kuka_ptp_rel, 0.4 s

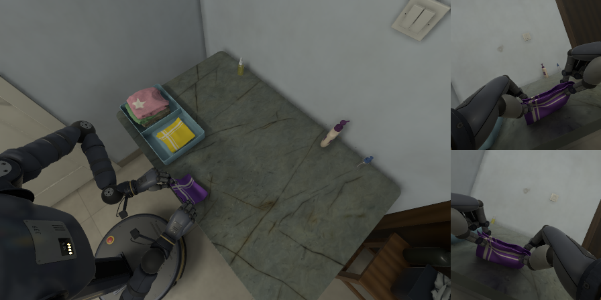R joints -20 10 -16 133 6 -28 14, 448 -79 84, 63 42 -66, 72 3 70, 0, tips 15 37 125, 17 52 126, 6 45 62, -10 43 56, -22 42 51. L joints 46 39 -98 131 -43 -80 108, 443 26 83, 65 -37 -66, -72 -3 -69, 0, tips 15 -38 126, 16 -54 126, 6 -45 63, -10 -43 56, -22 -42 51. Torso joints 603. Base. Camera 473 -303 876, 26 36 -90, 79 -62 -2

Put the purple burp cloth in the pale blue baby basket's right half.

R: PTP_REL {A1 1.57, A2 0.75, A3 -0.60, A4 0.64, A5 -1.42, A6 -3.12, A7 2.49}
L: PTP_REL {A1 0.53, A2 0.13, A3 0.68, A4 0.40, A5 1.89, A6 0.26, A7 -0.36}
